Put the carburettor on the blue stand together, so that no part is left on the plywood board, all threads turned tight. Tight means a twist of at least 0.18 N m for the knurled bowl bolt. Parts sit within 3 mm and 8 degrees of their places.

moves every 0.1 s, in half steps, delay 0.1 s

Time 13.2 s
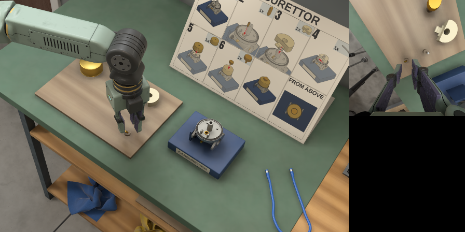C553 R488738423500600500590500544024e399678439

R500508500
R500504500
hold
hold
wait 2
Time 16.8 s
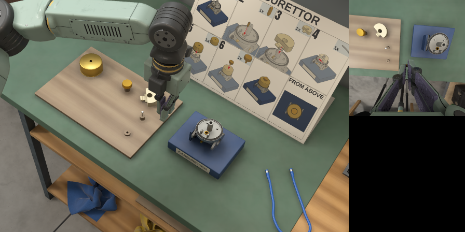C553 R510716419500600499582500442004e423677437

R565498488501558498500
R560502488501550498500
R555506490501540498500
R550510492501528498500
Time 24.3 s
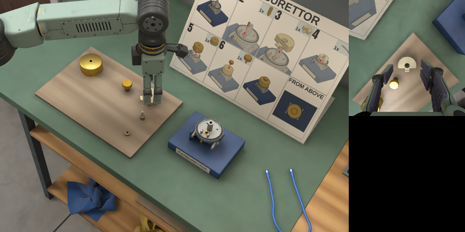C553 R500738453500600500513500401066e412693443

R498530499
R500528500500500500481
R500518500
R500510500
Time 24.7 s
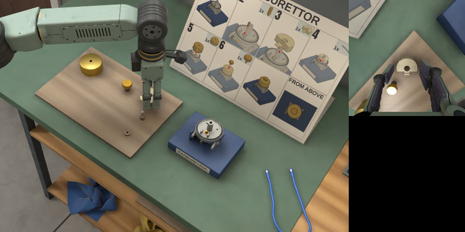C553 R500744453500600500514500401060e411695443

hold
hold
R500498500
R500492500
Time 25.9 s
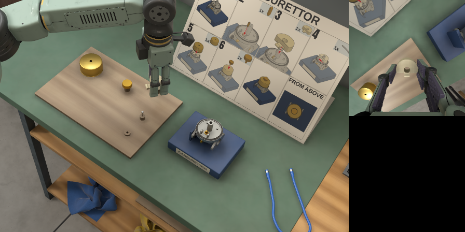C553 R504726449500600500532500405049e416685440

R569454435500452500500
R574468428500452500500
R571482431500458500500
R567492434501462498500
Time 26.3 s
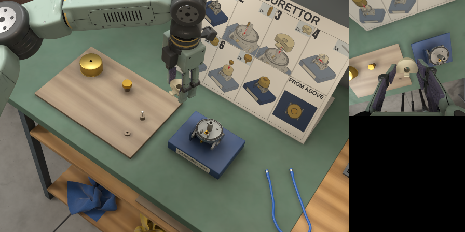C553 R519715435499600500564500423049e432677434

R560502441501470498500e558502474
R550508452500480500500
R538514465500488500500
R528516473
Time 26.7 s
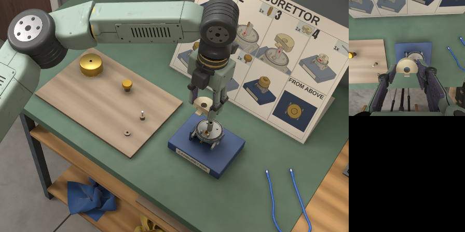C553 R532715422499600500580501440049e445676428

R515516487
R503514497
R500510500
R500506500
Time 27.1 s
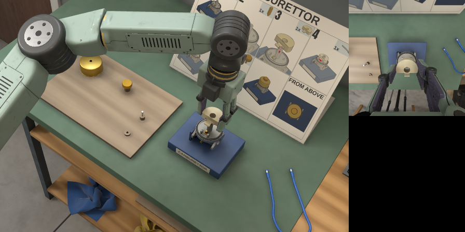C553 R536718418500600500581501441049e449677426

R500504500
hold
hold
hold
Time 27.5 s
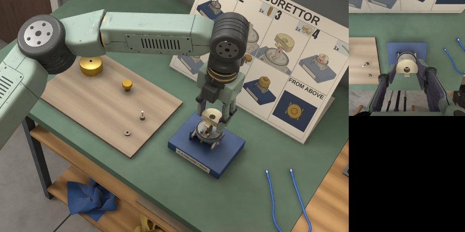C553 R536719418500600500581500441049e448678427

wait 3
R500504500
R500508500
R500510500
R498508499
hold
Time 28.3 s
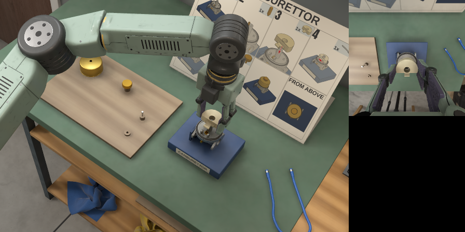C553 R536721418500600500581500441049e448678427

R500500500
hold
hold
R500508500
R500518500
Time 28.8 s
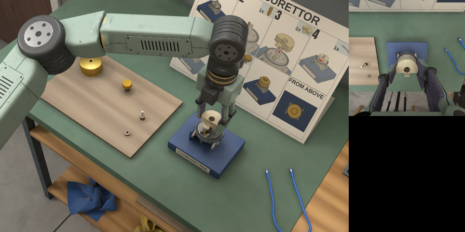C553 R536721418500600500581500441049e448679427

R500522500
R500520500
R500514500
R499510502
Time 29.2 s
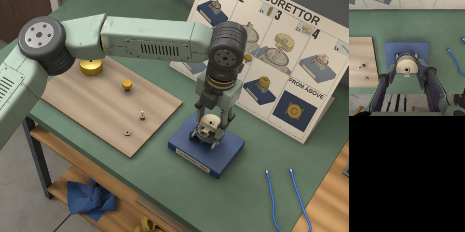C553 R536725418500600500581500441049e448680428

hold
hold
hold
R500500500500500500511
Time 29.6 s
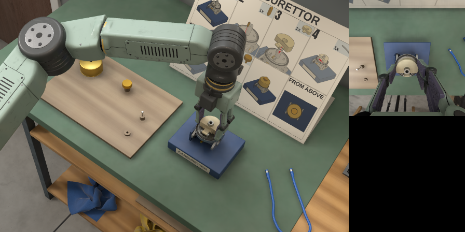C553 R536727418500600500581500441049e448681428

hold
hold
hold
hold
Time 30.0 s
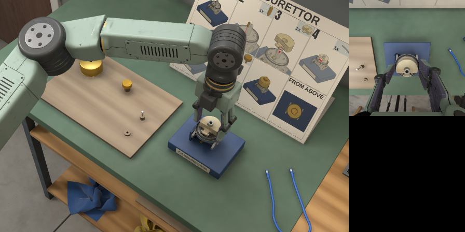C553 R536727418500600500581500441060e448681428

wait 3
R500488500
R500474500
R497462501502504496500
R492456503504508495464
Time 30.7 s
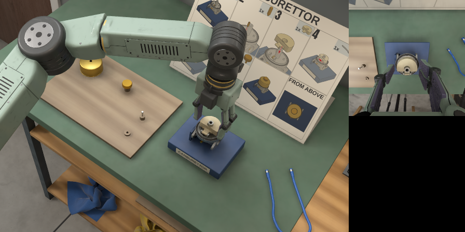C553 R536724418500600500581500441060e448680428

R475460511513516491500
R457472518521524483500
R445486524525532474500
R443496525525538470500
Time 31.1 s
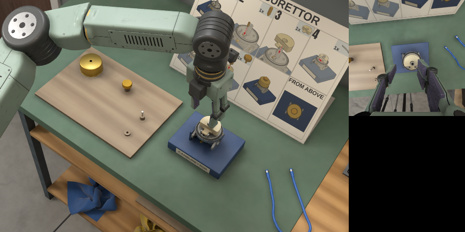C553 R530716420509599510573500432047e438674430

R439506527527544464500
R439510527525546459500e350552540
R440516526522548457500e345586533
R440522526518548455500
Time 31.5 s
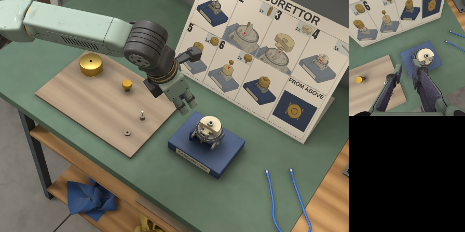C553 R518716426540589521548500412024e408679439

R442526526513546453500
R445528525510544454500
R449532525506540459500
R455536521500536465500
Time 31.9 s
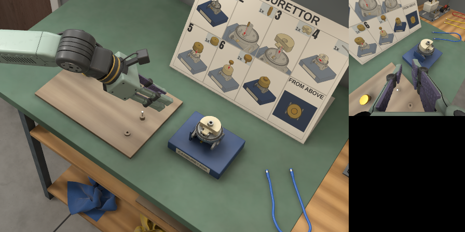C553 R504722432574566511514500401024e374709439

R462538520500528471500
R472536518501520478500
R479536512499512487500
R486532507500506496500
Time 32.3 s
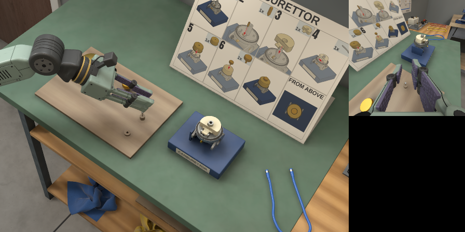C553 R496729437588547494493500400024e360736428

R495524502
R497518501
R500512500
R500508500
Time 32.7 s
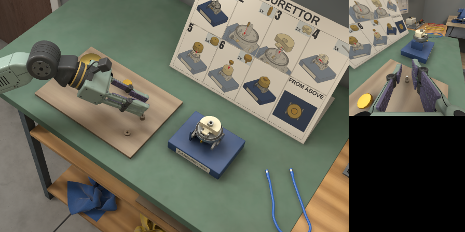C553 R494735437589545491490500401024e358742424

hold
hold
hold
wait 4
R498508499498500499492
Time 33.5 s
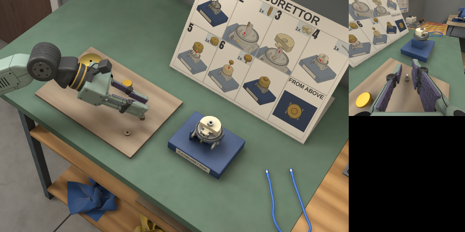C553 R494736437589546491490500401024e358742424

R498516499
R500520500
R501520498
R500514500
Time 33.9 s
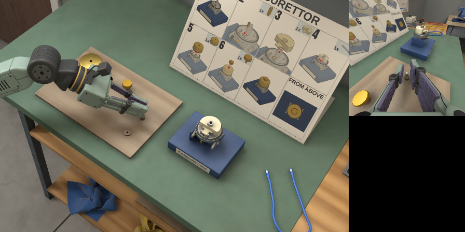C553 R494739437589545491490499401016e358744423

R500508500502498501500
hold
R498502499500500500484
hold
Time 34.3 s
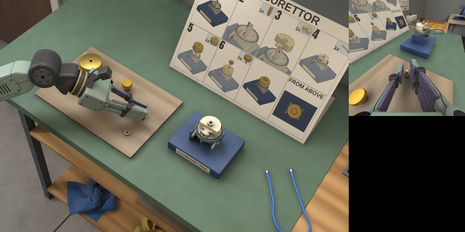C553 R494741437589546492491500400016e357745422

R500500500500502500500
hold
hold
hold
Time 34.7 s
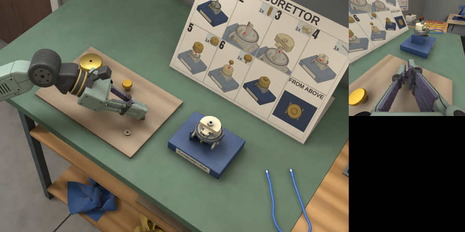C553 R494741437589545491490500401005e357746422

R500496500
R500490500
R500478500
R500466500499500502500
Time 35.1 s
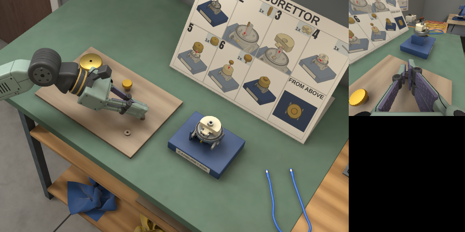C553 R494740437589545491490500401004e358745422

R505454498500504509500
R514448493502508521500
R525444487505510533500
R539444478508514541500
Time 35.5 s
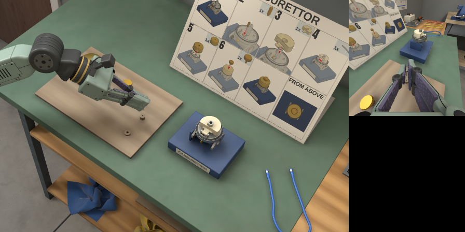C553 R495731437584552489487500401004e361733429

R553450469510518551500
R562458464513518559500
R568466461518520561500
R569476459520522562500
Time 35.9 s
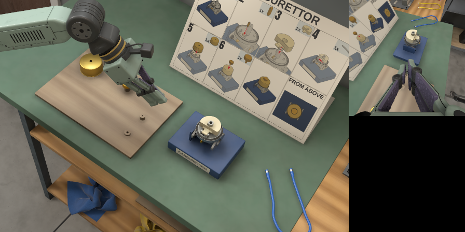C553 R506720430557581484474499403004e386700442

R570484457524522564500
R571488455527522561500
R571494455531522558500
R569500454530520555500
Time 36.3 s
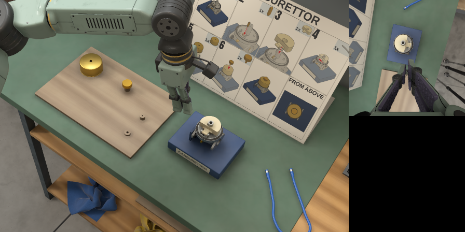C553 R521715421511599494458499409004e427676435

R569506454531520549500
R565512457529518542500
R557516462525514533500e611500386
R546518470520510524500e583490390
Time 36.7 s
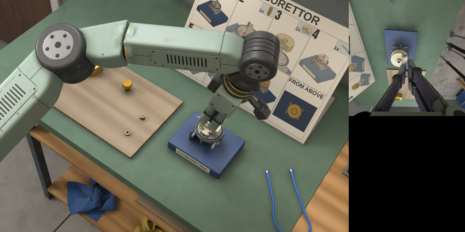C553 R536715411474595516446499416004e464672412

R539518478511506514500e556500416
R532520484506504505500e537510448
R518522495
R506518501
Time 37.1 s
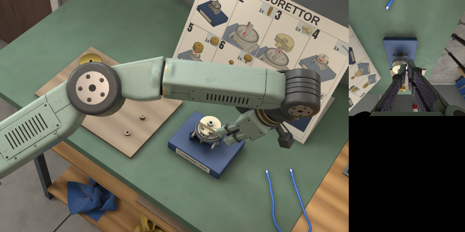C553 R545718405463589526442500419004e477672393

R499514502
R500510500
hold
hold
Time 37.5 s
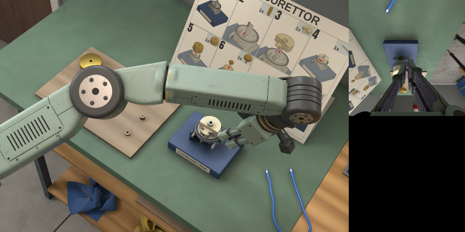C553 R545721405463589527441500419004e478673393

hold
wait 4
R500508500
R498518499
R497524501
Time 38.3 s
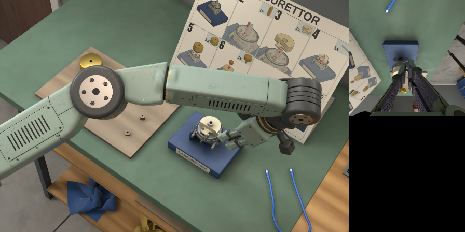C553 R546723405463589527441500419004e478673393

R497524501
R497520503
R496516505
R493512506
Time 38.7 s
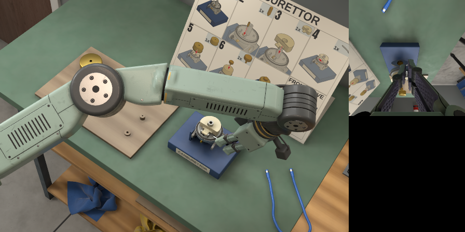C553 R545727405463589527441500419004e477674395

R491508505
R494502504
R494500504
R493500506
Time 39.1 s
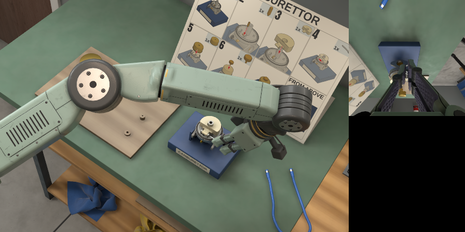C553 R543729406463589527441500419004e476674398

R493500506
hold
hold
hold
R497500501
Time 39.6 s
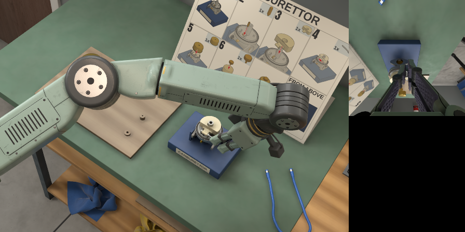C553 R542729407463589527441500419004e475673399

R497500503
R496500505
R494500504
R494500504
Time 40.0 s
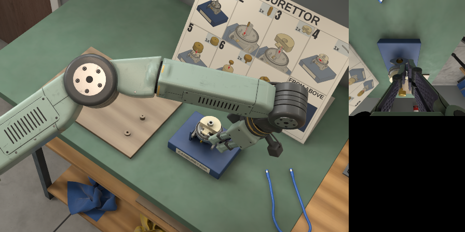C553 R541729407463589527441500419004e474673400

R496500505
hold
hold
hold
R500500500500500500510
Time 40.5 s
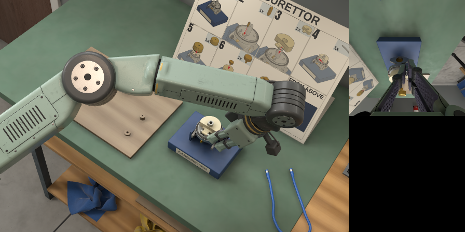C553 R541729408463589527441500419004e473673401

R500500500500500500506
hold
hold
R503500499498500499500
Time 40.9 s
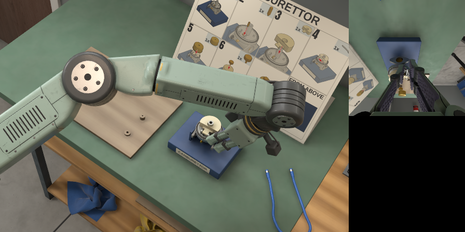C553 R541729408463589527441500419012e473673401

R509496495497500497500
R512494492493500490500
R512494492485500480500
R513492495480500471500
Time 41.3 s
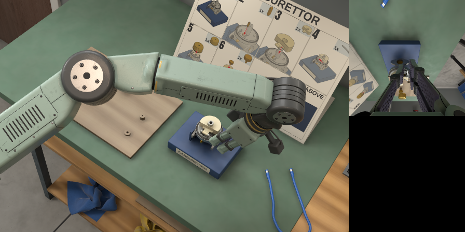C553 R543728407468592523441500419012e473672401

R512494497479500469500
R512498499478500470500e449500554
R510504502477500472500e450520561
R506508505482500477500e458528554
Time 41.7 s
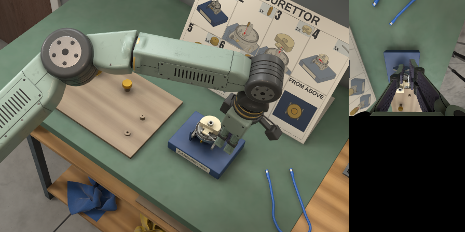C553 R545727406490599507441500419012e463670411

R501508507489500486500e470524537
R499508506494500493500e486518522
hold
R499502502
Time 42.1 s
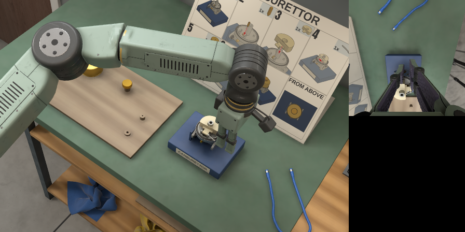C553 R546729408500600500441500419012e457675420

hold
hold
R497500503
R490498507
R490496507
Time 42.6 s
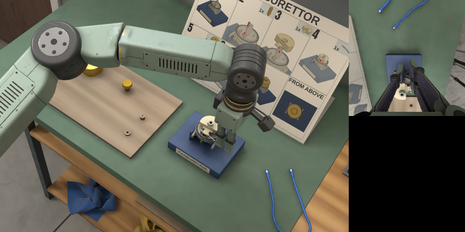C553 R545729408500600500441500419012e456675420

R493494506
R493496506
R493498506
R493498506
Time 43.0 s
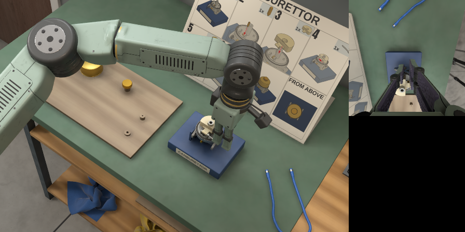C553 R544728409500600500441500419012e454674421

R493498506
hold
hold
R503500497
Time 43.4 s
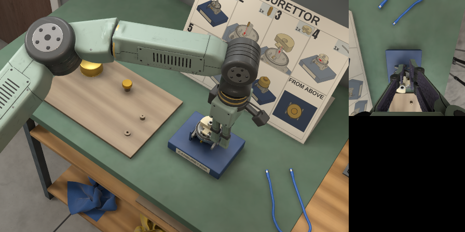C553 R542727410500600500441500419012e453674422

R507500494
hold
hold
R497500501
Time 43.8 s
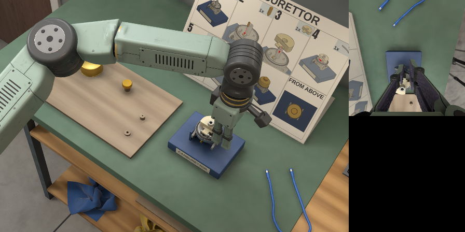C553 R543727409500600500442500419012e454674421

R494500504
R493500506
R493500506
R494500504
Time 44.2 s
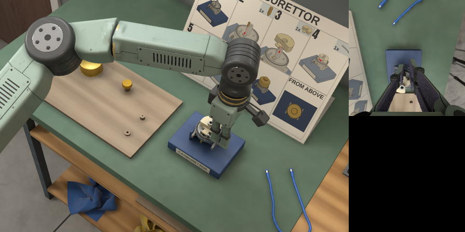C553 R542727410500600500441500419012e453674422

R496500505
R497500503
hold
hold
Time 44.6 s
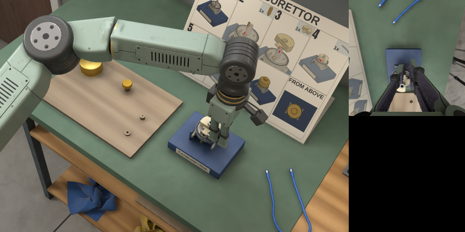C553 R542727410500600500441500419012e452674423

R503496499
R506488496
R509476495
R508466497500500500528
R506458501
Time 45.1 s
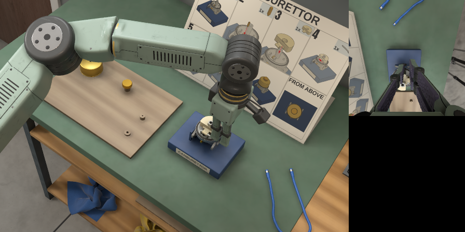C553 R543725410500600500442500419012e453673421

R505454502500500500537
R503462503
R501476503
R501488503
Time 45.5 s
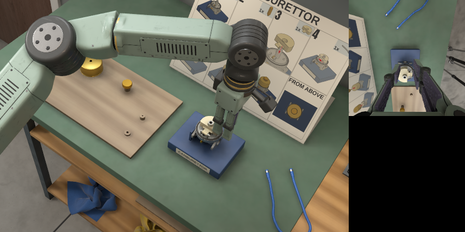C553 R544715410500600500441500419036e455670418

hold
hold
hold
R492500507500498500530
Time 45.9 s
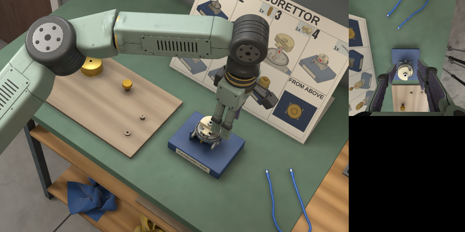C553 R544714411500600500441500419050e455669418

R482498516499496497500
R470498524497492497500e463506529
R459502532496486494500e451516541
R451506541493480490500e430512547
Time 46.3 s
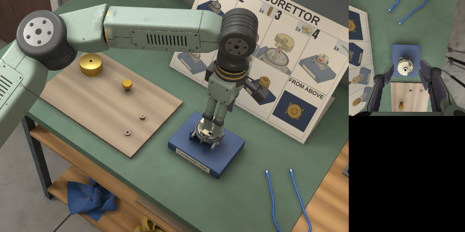C553 R539714415502600499445500416066e451670421

R442506546492474488500e416510550
R432506553491468485500e402528557
R427510559492462483500e388534553
R423512564492456479500
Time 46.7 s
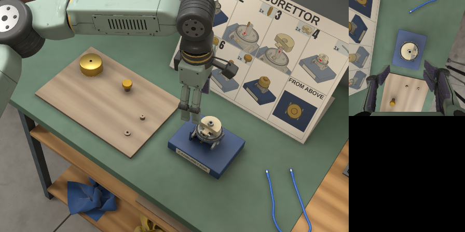C553 R526715425514599495465501406080e432674433

R422512561494454475500
R423512558495454476500
R426514557498452475500
R425516558501450474500
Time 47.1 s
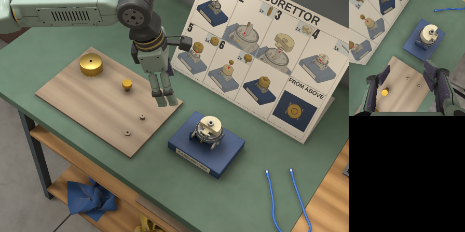C553 R508718439533594501500500400080e403678439

R428516557503452475500
R425516558506452476500
R426518557508452477500
R426520557511452476500e404520465
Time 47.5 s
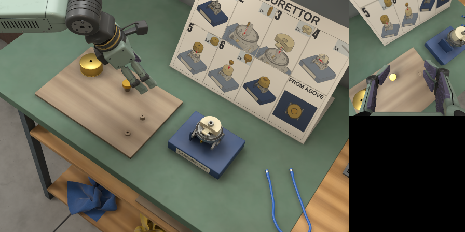C553 R492721452547586519537500407080e376682436

R426522557514454480500
R427524559515456482500
R428526557514460484500
R433526551512468488500
